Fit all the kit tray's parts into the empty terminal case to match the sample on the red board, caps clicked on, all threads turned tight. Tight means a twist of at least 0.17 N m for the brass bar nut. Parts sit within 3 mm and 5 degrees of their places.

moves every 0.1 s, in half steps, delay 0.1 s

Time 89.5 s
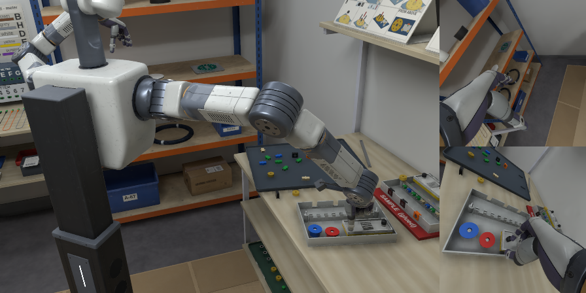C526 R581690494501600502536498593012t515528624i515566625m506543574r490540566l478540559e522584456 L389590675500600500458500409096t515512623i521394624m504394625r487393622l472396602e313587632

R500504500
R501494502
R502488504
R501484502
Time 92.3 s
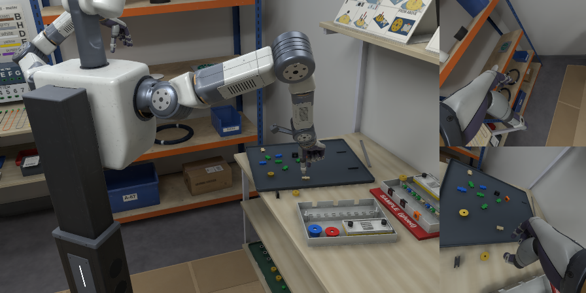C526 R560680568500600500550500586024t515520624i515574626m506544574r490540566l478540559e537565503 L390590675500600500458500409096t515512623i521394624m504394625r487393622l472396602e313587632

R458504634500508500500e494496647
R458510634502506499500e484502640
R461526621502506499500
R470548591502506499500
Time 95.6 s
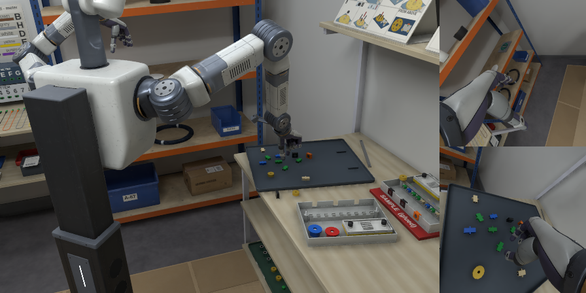C526 R552684599501600500554500584012t515527624i516564626m506543574r490540566l478540559e531564541 L389591676500600500458500409096t515512623i521394624m504394625r487393622l472396602e313588632

R569472392501480502500t500504499i500496499r500500499e547506336
R577490380501478502500t499502500i499500500r500499500e538528331
R575498381500476500500
R573500381500474500500
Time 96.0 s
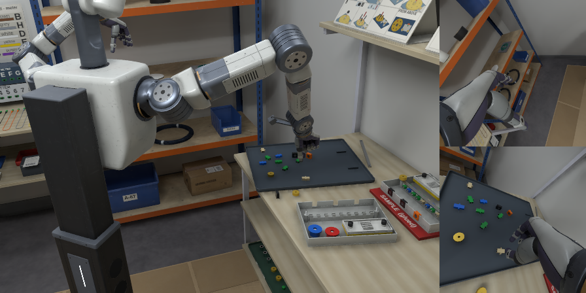C526 R564681580500600500543500590008t515530624i515563625m506543574r490540566l478540559e537565517 L390590675500600500458500409096t515512623i521394624m504394625r487393622l472396602e313587632

R574500379498472501500
R574502379498472501500r500501500e490556382
R575502381498472501500e486546412
R572502384500472500500e489542439
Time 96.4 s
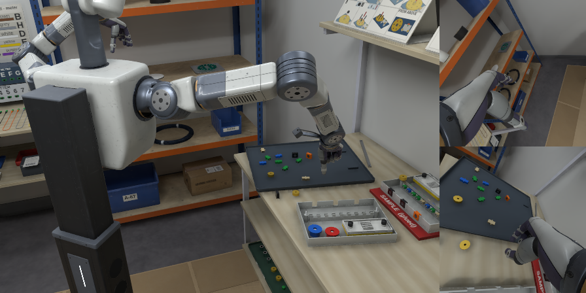C526 R578681556500600500526500597009t515530624i515564626m506544574r490540566l478540559e537576488 L390590675500600500458500409096t515512623i521394624m504394625r487393622l472396602e313587632

R574500383500472500500e491536460
R573500381500474500500e498534481
R573502381500478500500e502544490
R564510396500482500500
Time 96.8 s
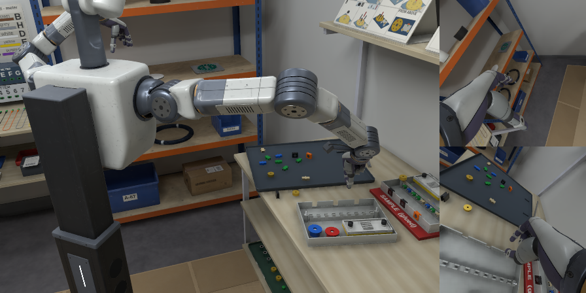C526 R592681533500600500508500600009t515530624i515564626m506544574r490540566l478540559e536583479 L390590675500600500458500409096t515512623i521394624m504394625r487393622l472396602e313587632

R554518413500486500500
R534530444498492501500
R515536474
R502526495
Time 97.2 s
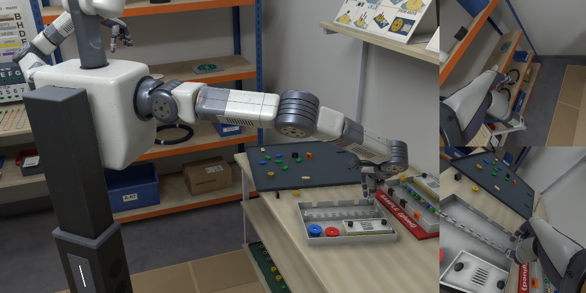C526 R601685518499600501500499600009t515530624i515564626m506544574r490540566l478540559e536596479 L390590675500600500458500409096t515512623i521394624m504394625r487393622l472396602e313587632

R500510500
hold
hold
hold
hold
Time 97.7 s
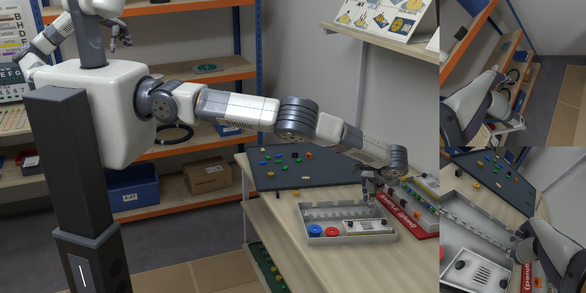C526 R601688518500600500500500600009t515530624i515564626m506544574r490540566l478540559e536600479 L390590675500600500458500409096t515512623i521394624m504394625r487393622l472396602e313587632

R498480505t500494500i500506500
R490462517t500490500i500510500
R472460547499504498500
R451476578500510500500
